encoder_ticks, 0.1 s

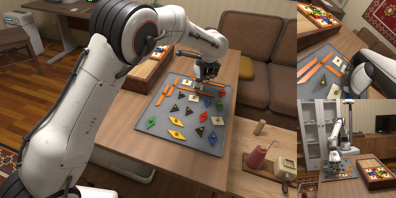R joints 35 35 81 17 37 -53, 704 -363 40, -1 -1 -100, 98 -19 -1, 5, tips 25 48 155, 25 86 156, 9 62 106, -14 57 94, -30 56 85. Torso joints 350. Base. Camera -87 -218 578, 77 8 -63, 13 -99 3
2446,2452,2969,2243,2472,1448,5,25,48,155,25,86,156,9,62,106,-14,57,94,-30,56,85,350,0,0,2048

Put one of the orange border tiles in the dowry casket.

2446,2448,2969,2239,2475,1450,4,25,47,154,26,85,156,9,62,106,-14,57,94,-30,56,85,342,0,0,2048
